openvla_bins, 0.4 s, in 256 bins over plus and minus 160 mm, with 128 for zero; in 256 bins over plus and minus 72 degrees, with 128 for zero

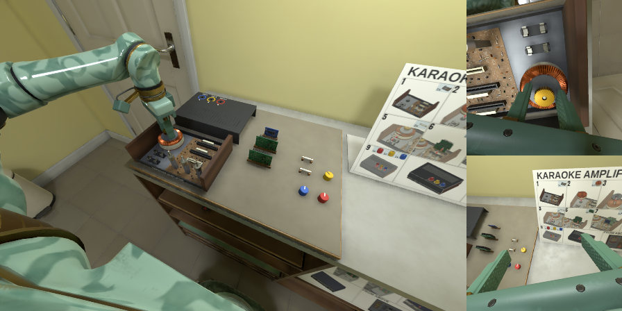R 400 -55 158, 4 -7 100, 100 6 -4, 110. L -210 -78 511, 0 65 76, -68 -56 48, 38. Base. Head 24 49. Camera 1263, 0 -65 -76

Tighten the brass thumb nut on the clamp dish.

128 128 128 128 128 128 255 128 128 128 128 128 128 50 128 128 128 128 128
